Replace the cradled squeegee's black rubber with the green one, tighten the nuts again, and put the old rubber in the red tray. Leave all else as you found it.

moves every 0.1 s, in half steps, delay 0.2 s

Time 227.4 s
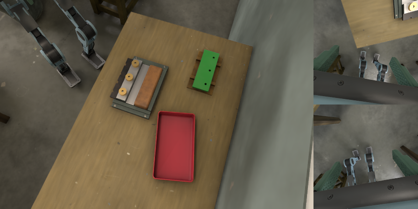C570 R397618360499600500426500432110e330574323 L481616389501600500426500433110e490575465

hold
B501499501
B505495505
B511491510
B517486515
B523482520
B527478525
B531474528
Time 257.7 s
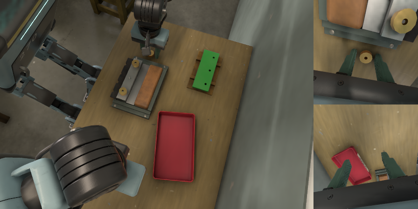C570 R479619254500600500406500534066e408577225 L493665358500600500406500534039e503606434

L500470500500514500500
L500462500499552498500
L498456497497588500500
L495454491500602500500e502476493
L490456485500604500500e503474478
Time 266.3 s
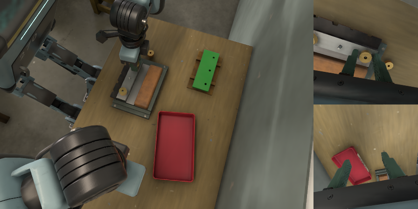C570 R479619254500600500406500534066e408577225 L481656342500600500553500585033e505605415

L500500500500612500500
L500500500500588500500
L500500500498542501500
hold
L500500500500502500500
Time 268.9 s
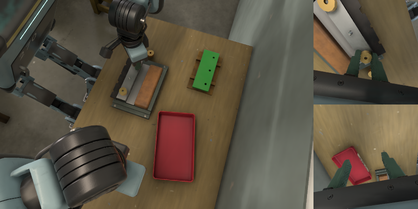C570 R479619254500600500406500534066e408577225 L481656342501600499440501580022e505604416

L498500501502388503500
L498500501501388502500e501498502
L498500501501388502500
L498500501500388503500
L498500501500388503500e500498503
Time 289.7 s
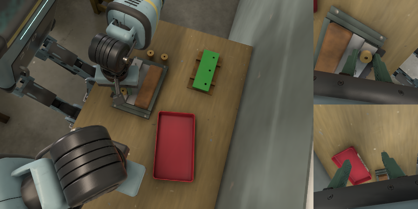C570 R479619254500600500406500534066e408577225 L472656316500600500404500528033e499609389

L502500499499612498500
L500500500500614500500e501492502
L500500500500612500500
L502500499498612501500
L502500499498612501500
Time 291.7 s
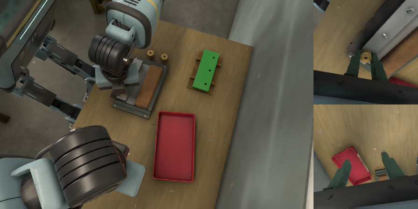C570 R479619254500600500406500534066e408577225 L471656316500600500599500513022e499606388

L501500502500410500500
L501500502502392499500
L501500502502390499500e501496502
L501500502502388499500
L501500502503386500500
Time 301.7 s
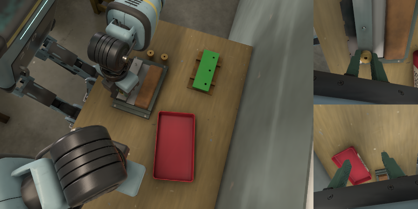C570 R479619254500600500406500534066e408577225 L471654316500600500580500439022e498613388

L500488500
L500476500
L500466500e503462498
L500464500e504448499
L500468500e502462499
L500480500e501482502
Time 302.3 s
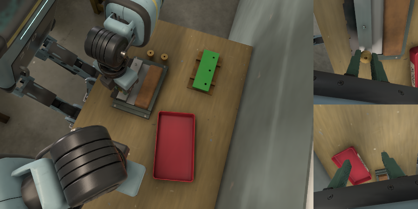C570 R479619254500600500406500534066e408577225 L472648316500600500580500439022e499606388

L500490500
hold
hold
hold
L503502510500546500500
L506502526500590500500
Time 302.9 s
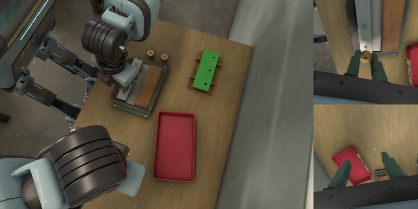C570 R479619254500600500406500534066e408577225 L471645316500600500580500439022e499604388

L511504545498606501500
L513504561498606501500
L515506573500608500500e517504569
L516506577500608500500e514502576
L514506578500608500500
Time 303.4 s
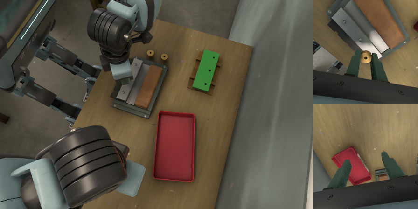C570 R479619254500600500406500534066e408577225 L474646327500600499509499400022e503606400

L514506578500606500500
L516508577500606500500
L516512577500608500500
L515522573502606499500e494510579
L513532564502604499500
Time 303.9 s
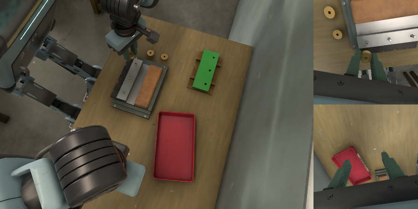C570 R479619254500600500406500534066e408577225 L479649351500600499414499449022e504609423

L509544547500606500500
L505554529500602500500
L504552515500566500500
L501544504500526500500
L500532500
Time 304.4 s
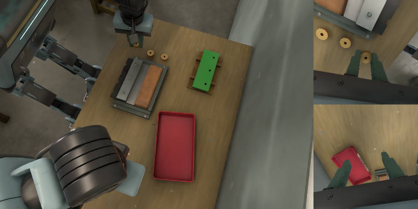C570 R479619254500600500406500534066e408577225 L481659362500600500404500529022e502616436

L500520500
L500510500
hold
hold
L500502500500500500517
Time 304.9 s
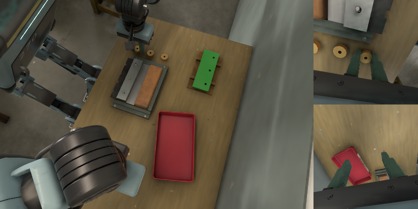C570 R479619254500600500406500534066e408577225 L481665362500600500406500534022e501618437

hold
hold
hold
L500498500
L500482500
L500462497e506474495
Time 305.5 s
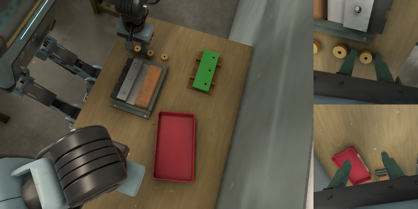C570 R479619254500600500406500534066e408577225 L481665362500600500406500534039e501619437

L498438488e511460481
L496420473500500500508e514452463
L493426447e514456435
L490446421e514446415
L488470405e508454401
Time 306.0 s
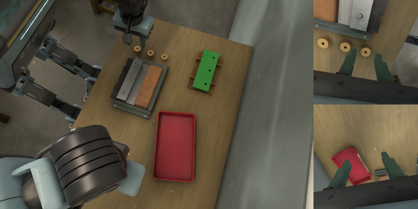C570 R479619254500600500406500534066e408577225 L480649356500600500406500534047e504609428

L488488402e501478402
L488498415e494490413
L489504429
L493510452
L496514473
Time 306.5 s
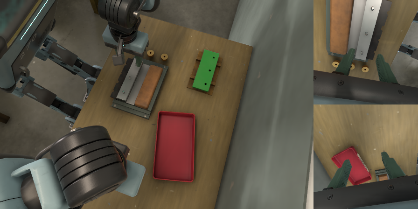C570 R479619254500600500406500534066e408577225 L477645334500600501406500534047e504602404

L500510490
L500504497
hold
hold
L500514500
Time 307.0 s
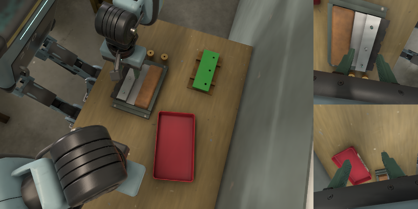C570 R479619254500600500406500534066e408577225 L476647329500600500406500534047e503603401

L501530502
L500542503
L498546504
L498536501
L500524500
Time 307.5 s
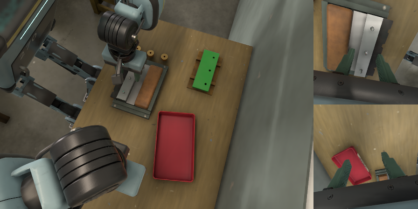C570 R479619254500600500406500534066e408577225 L476655329500600500406500534047e503608401

L500512500
hold
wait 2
L501500502
L501500502500500500460
L501500502500500500460
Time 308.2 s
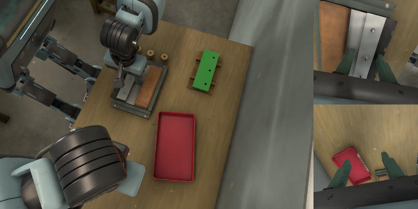C570 R479619254500600500406500534066e408577225 L476659329500600500406500534047e503610402

L500500500500500500460
hold
L500498500
L500494500
L500488500
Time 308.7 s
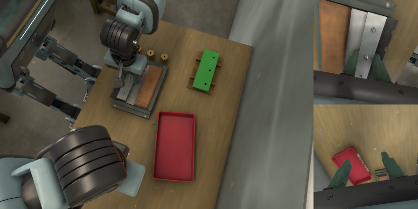C570 R479619254500600500406500534066e408577225 L476659329500600500406500534030e503610402

L500480500
L500472500
L500466500
L502464503500494500500
L513464523500464500500e506476526
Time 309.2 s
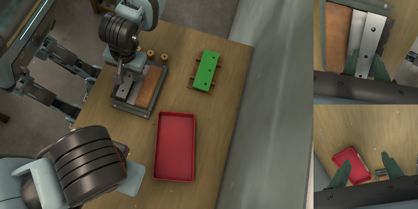C570 R479619254500600500406500534066e408577225 L476653329500600500406500534030e503607402

L526466546501434502500e508476552
L538478570501420502500e508486578
L546488586500418500500e505494599
L552496594500416500500e498500607
L552500594503418500500e491500604
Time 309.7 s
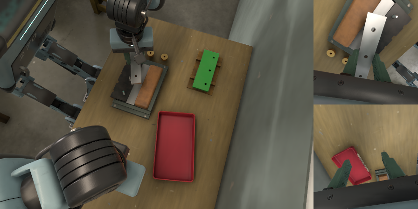C570 R479619254500600500406500534066e408577225 L484646344500600500402500478030e505602418

L549508594503418500500e483502598
L548516589500418500500e477506596
L541538577500418500500
L532560559503424500500
L516572533503452500500
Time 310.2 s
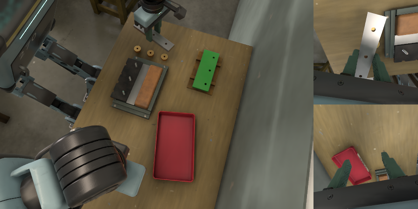C570 R479619254500600500406500534066e408577225 L498650368500600499447499415030e500604445

L506566511
L500550503
L500532500
L499516498
hold
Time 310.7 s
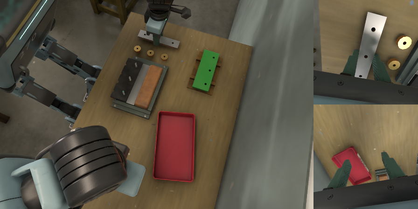C570 R479619254500600500406500534066e408577225 L500665372500600500466500406030e498612449

hold
R499502521506500498500 L500502500500500500517
R495502545512500496500 L500500500
R491504572513500494500 L500486500
R489506596513500494500 L500466500498506501500
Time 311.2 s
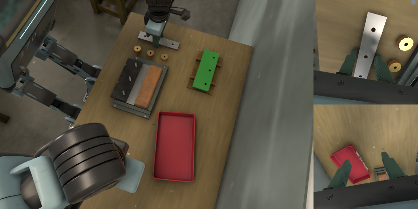C570 R479620259501600504406500534066e408577225 L500666372500600500466500406047e498612450

R488508607515500496500 L496444495493534503500e501470507
R487508608515500496500 L493428488485566504519e499466511
R485508609513500494500 L479426468480580501500e503472498
R487508608513500494500e531490519 L464440449480582498500
R488514607515500496500e535492521 L452464433481582495500
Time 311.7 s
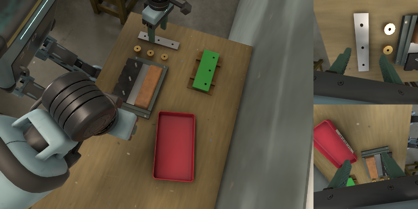C570 R475622290507598518406500534066e413577227 L497649367497599489426490433066e498606450

R488518607516500495500e536494522 L446484426477582493500
R487532602515500496500 L446498426475582492500
R488544594515500496500 L449504430476580489500
R492564576516500495500 L457510443475580484500
R495580555513500494500 L467514455476574483500
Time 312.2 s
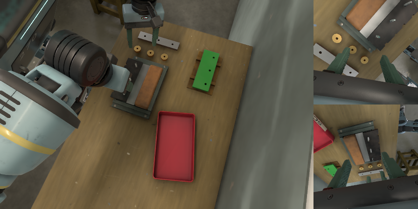C570 R472629315510595529406500534066e424577234 L484646350491596475400490499066e502608438

R498580530507500497500e520534502 L480516472484544490500
R499570511e513530500 L489516486495516497500
R498550501e507522499 L496510495
R499534498
hold
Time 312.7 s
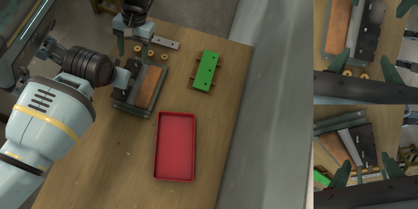C570 R471648323513593535406500534066e430586235 L478650343488594468406500535066e502613435

R500504500
hold
hold
R500514500 L500514503
R500530500 L501528507
R500542500 L499538508
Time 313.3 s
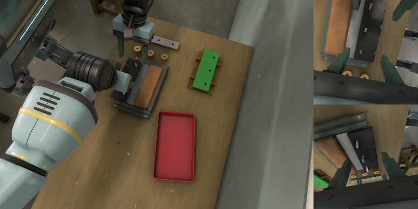C570 R471651323513593535406500534066e430587235 L478651343488594468406500534066e502613435

R500544500 L499542506
R500536500 L500536503
R500524500 L501524502
R500512500 L500512500
R500504500
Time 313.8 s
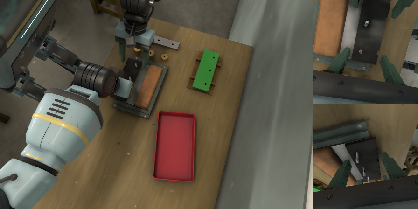C570 R471661323513593535406500534066e432593235 L479660344488594468406500534066e501619437

hold
hold
R500500500500500500485 L498502501501500502485
hold
hold
hold
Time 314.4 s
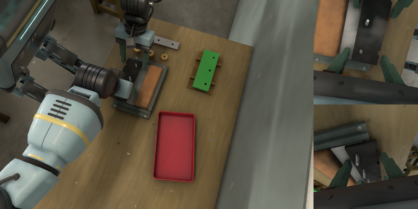C570 R471661323513593535406500535053e432593235 L479660344489594468406500534053e501619437

hold
hold
R500502500500500497500 L500502500499500498500
R500504500498500491500e498492501 L499504498497500493500e501494504
R500504500496500488500 L499504498496500488500
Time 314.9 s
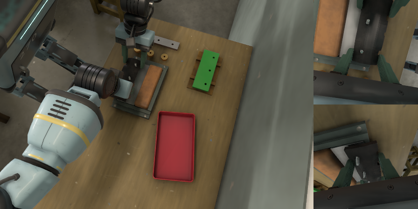C570 R471661323514593535406501534053e432593235 L479660344489594468406501534052e501619437

R500504500496500488500 L500504500496500488500
R500504500497500493500 L500502500497500493500
R500502500499500496500
hold
L500500500500500500500
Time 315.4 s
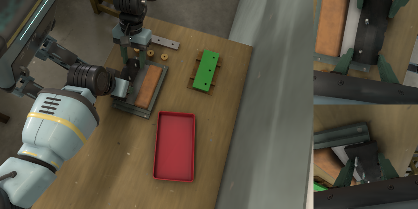C570 R471662323522592532407510534052e432592235 L478661344497593464406510534052e501618438

hold
hold
R500498500501500504500 L500498500502500503500
R500496500502500506500 L500496500502500506500
R500496500501500504500 L500496500
